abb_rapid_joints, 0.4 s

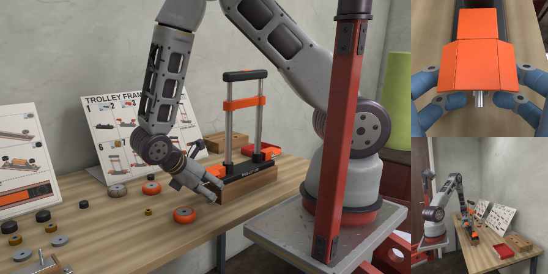R joints -46 39 127 -38 57 -101, 607 128 39, 2 -73 -69, -100 -2 -1, 31, tips 18 -23 131, 18 23 130, -18 23 131, -18 -23 131. Torso joints 343. Base. Camera 14 660 426, 72 -63 -28, -66 -75 0
MoveAbsJ [-46.2,39.4,126.5,-38.1,57.3,-101.0], vmax, fine, tool0;
g_MoveTo 30.6;
Set_thumb [18.2,-23.4,130.9];
Set_index [18.4,23.3,130.3];
Set_middle [-18.4,22.5,130.6];
Set_ring [-18.4,-22.8,130.6];
Set_torso [343.4];
Set_base [0.0,0.0,0.0];

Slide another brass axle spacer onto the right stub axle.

MoveAbsJ [-49.0,40.6,122.5,-34.8,59.9,-102.2], vmax, fine, tool0;
g_MoveTo 30.1;
Set_thumb [18.2,-23.3,130.7];
Set_index [18.4,23.6,130.4];
Set_middle [-18.4,22.7,130.5];
Set_ring [-18.4,-23.4,130.5];
Set_base [0.1,0.0,0.0];
